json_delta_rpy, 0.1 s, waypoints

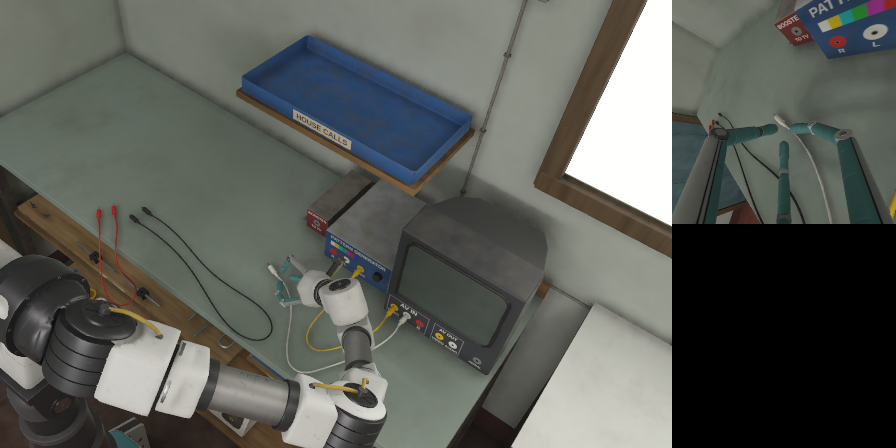R 564 -134 42, 27 73 -63, -22 -59 -78, 22, tips 0 -18 199, 15 9 199, -15 9 200. Base. Camera -183 -690 1283, 58 34 -74, 57 -81 8

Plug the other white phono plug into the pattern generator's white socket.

{"arm": {"position": {"x": 0.2, "y": 2.7, "z": -0.4}, "rotation": {"roll": 0.1, "pitch": 0.0, "yaw": -0.6}, "thumb": {"thumb_x": 0.0, "thumb_y": 0.8, "thumb_z": 0.4}, "index": {"index_x": 0.2, "index_y": 0.1, "index_z": 0.1}, "middle": {"middle_x": -0.1, "middle_y": 0.2, "middle_z": 0.0}}, "base": {"forward": 0.0, "left": 0.1, "turn_left": 0.0}}
